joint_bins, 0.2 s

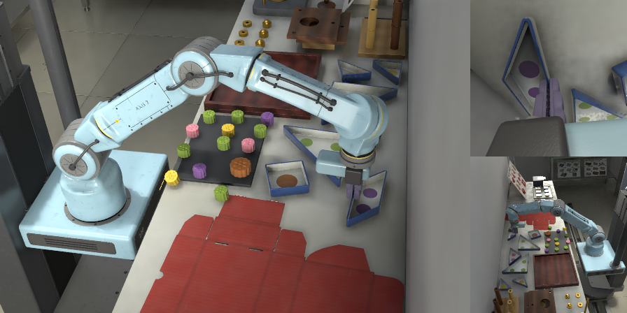R joints 1 45 -14 60 -16 90 55, 690 -85 24, 0 1 -100, -99 10 0, 2. Torso joints 290. Camera 694 -1077 942, -19 75 -64, 98 20 -6

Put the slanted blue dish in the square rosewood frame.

128 127 127 121 123 139 124 0 128
